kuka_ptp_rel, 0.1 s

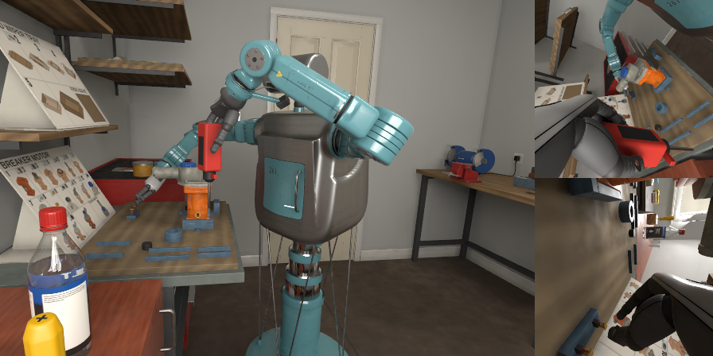R joints 89 82 -103 123 30 -29 0, 511 -351 80, 61 -35 -71, 50 87 0, 6, tips 15 32 125, 15 61 126, 6 44 74. L joints 102 46 -63 96 113 -78 -55, 504 146 324, 39 -11 -91, 21 98 -3, 36, tips 16 -21 124, 21 -72 125, 4 -71 126. Torso joints 295. Base. Camera 873 775 392, -64 -74 -19, -76 65 3

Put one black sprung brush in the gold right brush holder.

R: PTP_REL {A1 -1.10, A2 -0.71, A3 -0.05, A4 -1.22, A5 -1.70, A6 0.90, A7 1.27}
R: GRIP(6.1)
L: PTP_REL {A1 0.00, A2 -0.03, A3 -0.01, A4 -0.05, A5 -0.01, A6 -0.01, A7 -0.02}
L: GRIP(21.1)
